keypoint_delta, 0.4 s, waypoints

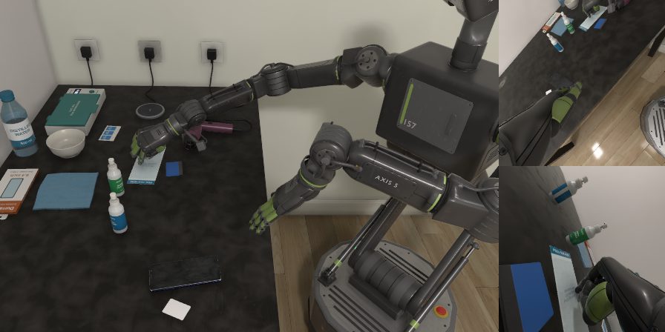R -309 798 1036, -53 84 11, -65 -31 -69, 0, tips 21 44 80, 18 47 124, 6 43 75, -10 40 67, -22 38 60. L 133 648 642, 34 94 -3, 91 -34 -22, 28, tips 55 -104 74, 26 -140 101, 4 -153 102, -17 -145 97, -40 -122 85. Camera 811, 2 61 79, 100 -3 0

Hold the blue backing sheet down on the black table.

R499500500502500500502500500t500500500i500501500m500500500r500500500l500500500 L499500500505499499497502501t500500500i500498497m500499500r500501501l500500500
